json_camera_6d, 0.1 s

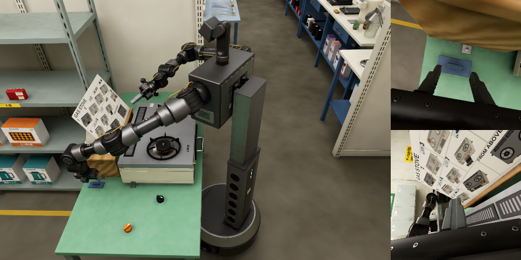R -361 -164 1640, -74 64 -18, 5 33 94, 0. L -563 274 1558, 6 49 87, 100 1 -8, 56. Base. Camera 2120, -4 -76 -65
{"right": {"position": [-0.361, -0.164, 1.640], "rotation": [-0.665, -0.693, 0.277, 0.054, 0.325, 0.944], "gripper": 0.000}, "left": {"position": [-0.563, 0.274, 1.558], "rotation": [0.049, -0.874, 0.483, 0.997, 0.013, -0.077], "gripper": 0.056}, "base": [0.000, 0.000, 0.000]}

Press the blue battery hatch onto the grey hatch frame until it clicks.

{"right": {"position": [-0.360, -0.163, 1.639], "rotation": [-0.665, -0.694, 0.276, 0.052, 0.326, 0.944], "gripper": 0.000}, "left": {"position": [-0.562, 0.276, 1.556], "rotation": [0.054, -0.870, 0.490, 0.997, 0.018, -0.079], "gripper": 0.056}, "base": [0.000, 0.000, 0.000]}
